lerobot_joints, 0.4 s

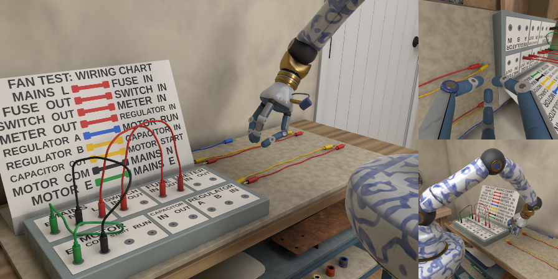R joints 33 54 19 88 22 55 -89, 552 -37 122, 0 58 -82, 58 66 47, 18, tips 0 -18 146, 14 8 145, -14 9 145. Torso joints 591. Base. Camera -110 663 461, 73 -60 -34, -63 -77 0
{"j1.pos": 33.4, "j2.pos": 53.5, "j3.pos": 19.3, "j4.pos": 88.1, "j5.pos": 21.6, "j6.pos": 54.8, "j7.pos": -89.1, "grip.pos": 13, "thumb_x.pos": 0.0, "thumb_y.pos": -18.2, "thumb_z.pos": 145.6, "index_x.pos": 13.9, "index_y.pos": 8.2, "index_z.pos": 145.4, "middle_x.pos": -14.4, "middle_y.pos": 8.5, "middle_z.pos": 145.5, "t1.pos": 590.9, "forward.pos": 0.0, "left.pos": 0.0, "turn_left.pos": 0.0}

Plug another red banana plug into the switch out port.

{"j1.pos": 37.0, "j2.pos": 66.2, "j3.pos": 17.1, "j4.pos": 79.4, "j5.pos": 28.6, "j6.pos": 61.5, "j7.pos": -78.8, "grip.pos": 14, "thumb_x.pos": 0.0, "thumb_y.pos": -18.2, "thumb_z.pos": 146.7, "index_x.pos": 15.9, "index_y.pos": 9.0, "index_z.pos": 146.6, "middle_x.pos": -15.8, "middle_y.pos": 9.2, "middle_z.pos": 146.5, "t1.pos": 591.0, "forward.pos": 0.0, "left.pos": 0.0, "turn_left.pos": 0.0}
